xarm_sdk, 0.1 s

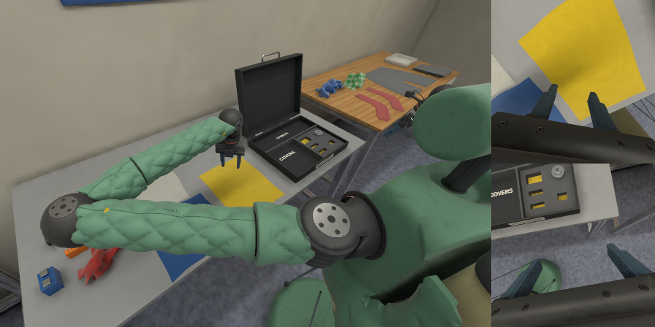R 520 -362 234, 36 22 -91, 50 -86 0, 110. L 511 377 148, 0 1 -100, -32 -95 -1, 52. Base. Camera -131 481 772, 70 -18 -69, -22 -98 4
right.set_servo_cartesian([520.1, -361.9, 234.2, -179.8, -25.0, 30.2])
right.set_gripper_position(850)
left.set_servo_cartesian([510.9, 377.1, 148.1, -179.6, 0.0, -18.6])
left.set_gripper_position(401)
base.move(0.0, 0.0, 0.0)

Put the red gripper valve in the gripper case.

right.set_servo_cartesian([521.0, -362.8, 233.5, -179.9, -25.0, 30.2])
left.set_servo_cartesian([492.9, 404.9, 148.8, -179.6, 0.1, -16.4])
base.move(-0.1, 0.1, 0.1)
